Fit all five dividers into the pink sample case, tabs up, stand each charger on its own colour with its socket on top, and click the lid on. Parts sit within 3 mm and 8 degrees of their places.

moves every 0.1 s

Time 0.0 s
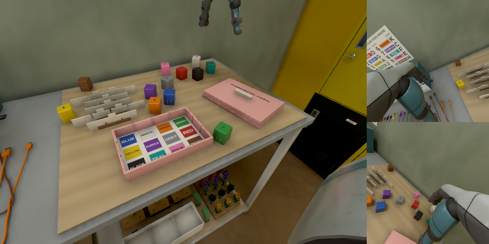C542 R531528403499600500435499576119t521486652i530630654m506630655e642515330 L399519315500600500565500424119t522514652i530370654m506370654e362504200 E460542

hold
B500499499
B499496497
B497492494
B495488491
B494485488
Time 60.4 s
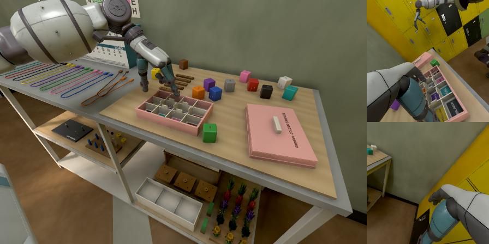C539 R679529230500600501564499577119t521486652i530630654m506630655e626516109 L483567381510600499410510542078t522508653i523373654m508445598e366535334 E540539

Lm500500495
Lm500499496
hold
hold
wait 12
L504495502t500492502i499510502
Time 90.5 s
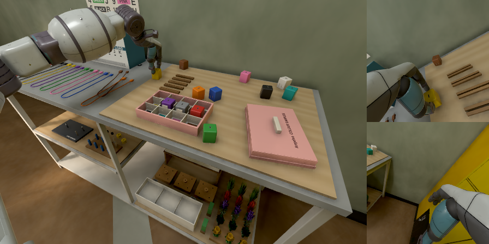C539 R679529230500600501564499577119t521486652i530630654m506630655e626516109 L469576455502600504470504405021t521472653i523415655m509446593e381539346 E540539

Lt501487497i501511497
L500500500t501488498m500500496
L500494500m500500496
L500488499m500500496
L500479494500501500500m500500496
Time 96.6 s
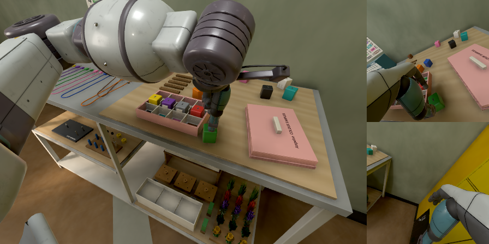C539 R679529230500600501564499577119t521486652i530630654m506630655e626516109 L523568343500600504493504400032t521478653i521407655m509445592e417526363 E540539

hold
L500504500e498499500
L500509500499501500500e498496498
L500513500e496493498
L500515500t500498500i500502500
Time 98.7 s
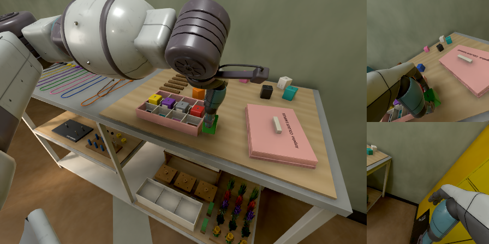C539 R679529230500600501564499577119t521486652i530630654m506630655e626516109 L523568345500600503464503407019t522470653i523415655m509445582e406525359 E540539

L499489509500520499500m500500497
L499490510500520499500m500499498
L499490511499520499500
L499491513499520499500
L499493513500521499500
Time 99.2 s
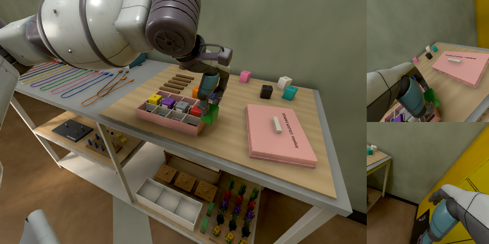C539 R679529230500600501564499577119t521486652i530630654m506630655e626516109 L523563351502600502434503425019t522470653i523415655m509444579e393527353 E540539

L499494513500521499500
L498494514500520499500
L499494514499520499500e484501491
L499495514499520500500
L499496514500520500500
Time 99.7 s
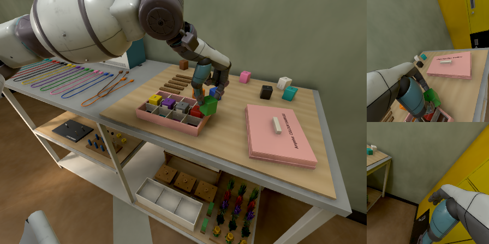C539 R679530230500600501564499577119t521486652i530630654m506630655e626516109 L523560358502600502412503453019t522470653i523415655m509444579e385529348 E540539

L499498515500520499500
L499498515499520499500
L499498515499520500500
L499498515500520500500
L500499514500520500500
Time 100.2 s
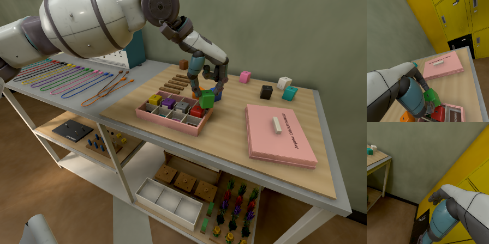C539 R679530230500600501564499577119t521486652i530630654m506630655e626516109 L522559365503600501401504487019t522470653i523415655m509444579e384531348 E540539

L499499514500519500500
L499499515500520500500e508498506
L499501515500520500500
L500501515500520500500
L500502514499520500500
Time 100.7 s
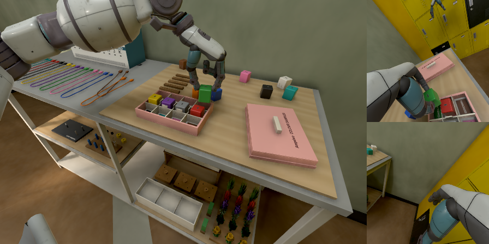C539 R679529230500600501564499577119t521486652i530630654m506630655e626515109 L522559372504600500403504522019t522470653i523415655m509444579e389530351 E540539

L499503514499519500500
L499506513500516500500
L499509511500513501500
L500510506500508501500
L500509502
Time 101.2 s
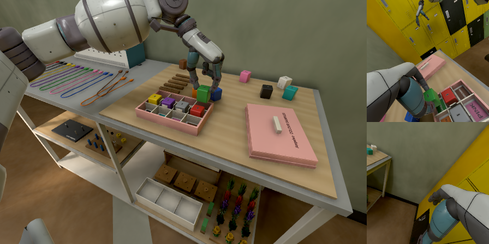C539 R679529230500600501564499577119t521486652i530630654m506630655e625515109 L521563377504600498410504544019t522470653i523415655m509444579e395532354 E540539

L500506500
hold
L500500500
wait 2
L499504500
L499508500500500499500
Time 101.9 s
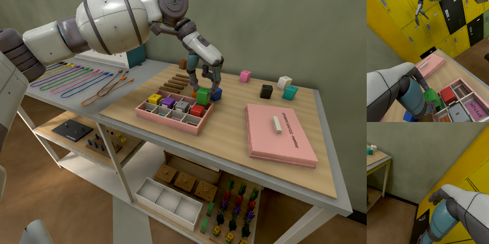C539 R679529230500600501564499577119t521486652i530630654m506630655e626516109 L521565378504600498410504544019t522470653i523415655m509444579e395532354 E540539

L499515500
L499520500e496503498
L500522500e496502498
L500520500t500492499i501509498
L500513500t500497500i500503500
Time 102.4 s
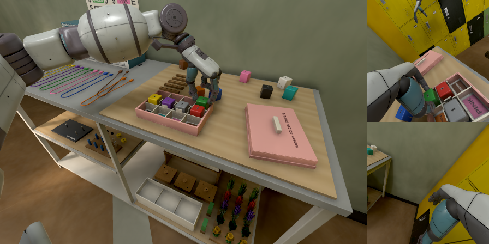C539 R679529230500600501564499577119t521486652i530630654m506630655e626516109 L521575377504600498410505544020t521470653i523415655m509444579e393534354 E540539

L500507500t501500500i500499500
Lt500500499
Lt500501500i500499500
L500500500t500501500
Lt500502500i500498500
L500499500
L500494500m500501502
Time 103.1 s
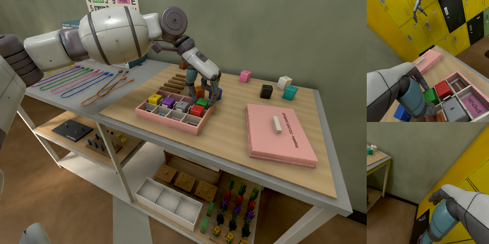C539 R679529230500600501564499577119t521486652i530630654m506630655e626516109 L521575378504600498410505544024t521473653i522412655m509444579e393535353 E540539

L500488500500499500500m500501507
L500484503500493500500t500503500i499496499m500500507
L499482506500487500500t500504500i499495499m499500508
L499483509500483500500t500504500i499496500m499500507
L499485512500481500500
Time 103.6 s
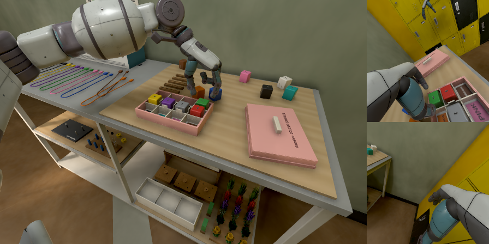C539 R679529230500600501564499577119t521486652i530630654m506630655e626516109 L521568380504600499405504530030t521477653i522407654m508446590e391533352 E540539

L499489516500481500500
L499491518500481500500m500500501
L499494519501481500500e493494496
L498495519501480500500m500500501
L498496519501480500500
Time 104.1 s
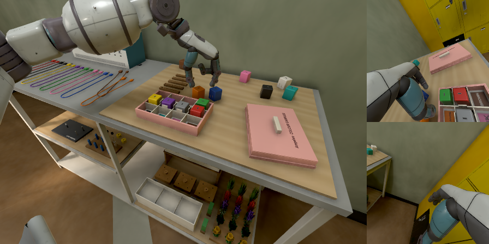C539 R679529230500600501564499577119t521486652i530630654m506630655e626516109 L520563389504600500400504495031t521478653i521406655m508446592e388531351 E540539

L498498519500480500500
L499499519501481500500
L499500519501481500500
L499502519501481500500
L499503519501481500500
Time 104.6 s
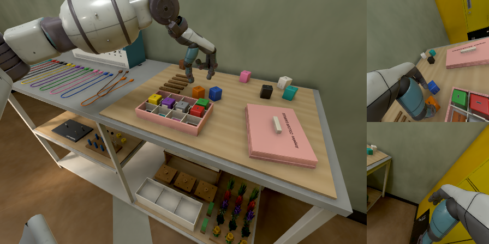C539 R679529230500600501564499577119t521486652i530630654m506630655e626516109 L520563399504600501408504462031t521478653i521406655m508446593e388531351 E540539

L499507516501483500500
L499511513501486500500
L499512507501492500500
L500509503e500498500
L500505500
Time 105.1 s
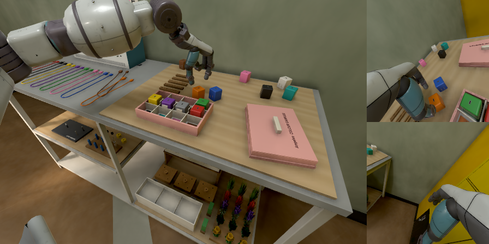C539 R679529230500600501564499577119t521486652i530630654m506630655e626516109 L519568404503600502417504444031t521478653i521406655m508446593e389531351 E540539

L500501500500500500500
hold
hold
L500504500500501500500
L500509499
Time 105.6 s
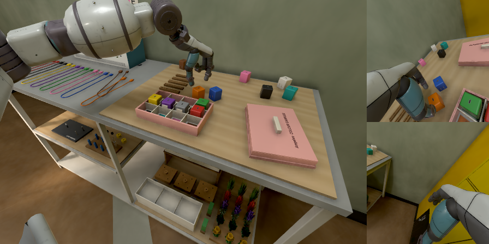C539 R679529230500600501564499577119t521486652i530630654m506630655e626516109 L519569404503600502417504445031t521478653i521406655m508446593e388531351 E540539

L500514499
L500516500t500499500i500502500
L500515501t501495500i501505500
L500512500t500495500i500505500
L500508500t500496500i500506500
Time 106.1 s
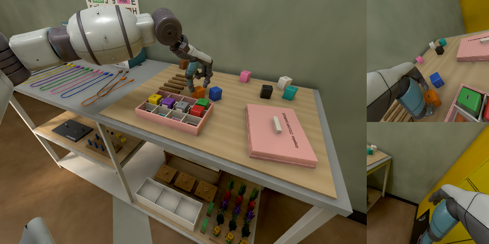C539 R679529230500600501564499577119t521486652i530630654m506630655e626516109 L519576404503600502417504445025t521474653i522410655m508446593e388533350 E540539

L500504500t500497500i501505500
Lt500497500i501506500
Lt500497500i501506500
Lt500501500i500501500
Lt500496500i500504499m500500499
L500499500t501491499i501509498m500500496
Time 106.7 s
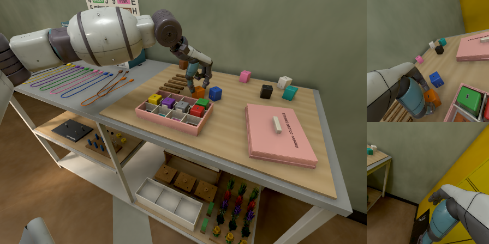C539 R679529230500600501564499577119t521486652i530630654m506630655e626516109 L519576404503600502417504445021t521472653i523416655m508446592e388533350 E540539

L500494500t501488497i501511497
L500488500500502500500m500500496
L499483499500508499500t501487497i502512497m500500496
L498481497500514499500m500500496
L496481495500518499500m500500496
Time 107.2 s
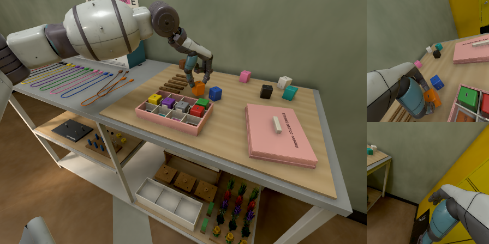C539 R679529230500600501564499577119t521486652i530630654m506630655e626516109 L519569403505600502410505457019t522471653i523417655m508446585e387532350 E540539

L496481493500519498500m500500496
L495483492500519498500
L494485490500519498500m500500496e496495498
L492487488499519498500e496496497
L491488486499519499500
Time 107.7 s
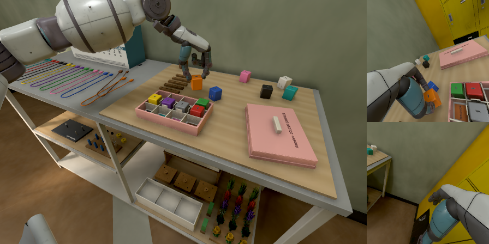C539 R679529230500600501564499577119t521486652i530630654m506630655e626516109 L516561398509600500401509489019t521471653i523417655m508446579e386531349 E540539

L490491485499519499500m500499499
L490494485500519499500
L490496484499519499500
L490497483499519499500
L489500483499519499500
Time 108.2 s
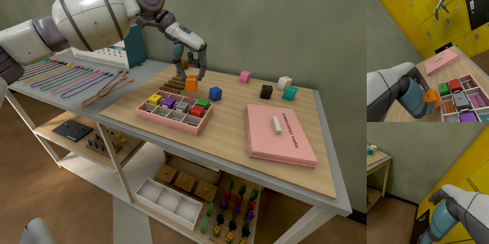C539 R679529230500600501564499577119t521486652i530630654m506630655e626516109 L511559390511599498403511522020t521471653i523417655m508445579e385532348 E540539

L490502484499519499500
L491507486499517499500
L493510489499513499500
L496511493499507500500
L499509497
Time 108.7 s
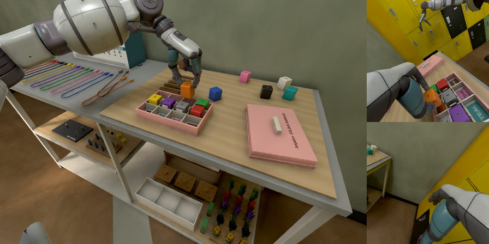C539 R679529230500600501564499577119t521486652i530630654m506630655e626516109 L507562384512599495411513543020t521471653i523417655m508445579e384534348 E540539

L500506500
hold
L500501500
hold
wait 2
L500503500500499500500
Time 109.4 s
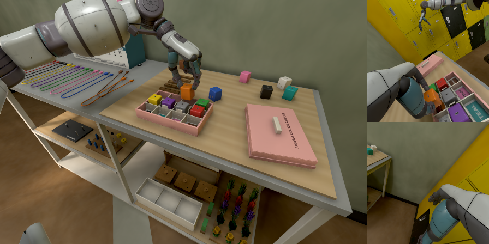C539 R679529230500600501564499577119t521486652i530630654m506630655e626516109 L507564384512599495410513543020t521471653i523417655m508445579e384534348 E540539

L500508501501498500500
L500515501
L500521500
L500522500e495501497
L500521500t502490498i501509498
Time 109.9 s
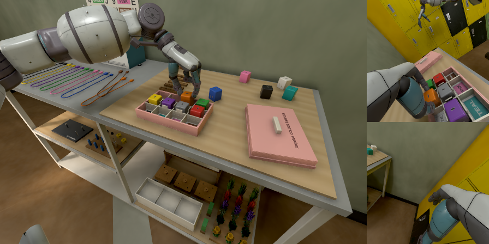C539 R679529230500600501564499577119t521486652i530630654m506630655e626516109 L507573385511599496410512541020t521471653i523417655m508445579e383535347 E540539

L500513500t500497500i500503500
L499507500t500501500i500499500
hold
L500500500t500501500
Lt500501500i500499500
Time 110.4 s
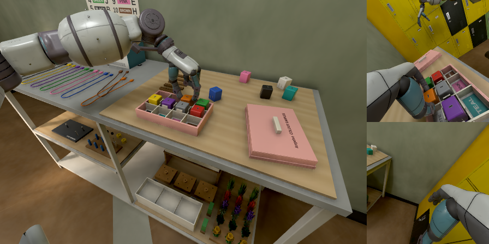C539 R679529230500600501564499577119t521486652i530630654m506630655e626516109 L507575385512599496410512541023t521473653i523415655m508445579e382536347 E540539

Lt500501500
L500499500
L500494500
L500487500i500499500
L504480501t500504500i499494500m500501503
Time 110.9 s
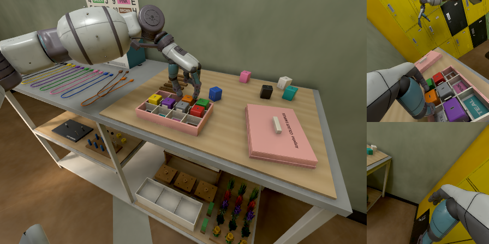C539 R679529230500600501564499577119t521486652i530630654m506630655e626516109 L507572385512599496410512541024t521473653i523413655m508445579e383535347 E540539

L510477504500499500500i499493500m500500507
L524479509500496500500m500502509
L538484515499492501500t500502500m500501509e530493518
L549488519500489501500m500500506e538491521
L553490520500488501500m500499504e540491520
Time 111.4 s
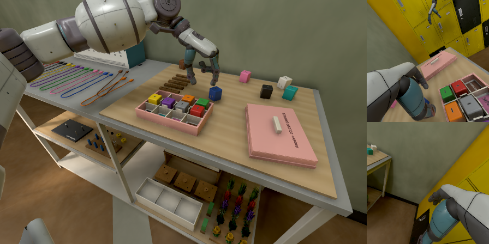C539 R679529230500600500564499577119t521486652i530630654m506630655e626515109 L524563391511599496405512530031t521477653i522406655m508446591e394532354 E540539

L554493520501488501500
L553495520501488501500
L554497521501488501500
L554497521501488501500e546490514
L555498521501488501500e545488511
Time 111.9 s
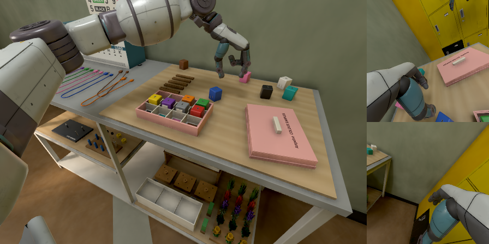C539 R679529230500600500564499577119t521486652i530630654m506630655e626515109 L551560402508600497401509510031t521478653i522406655m508446592e418529363 E540539

L554497521502488500500e548488510
L554498520502488500500
L554500520502488501500
L554503521501487501500e554491504
L555502522501487501500e553490500
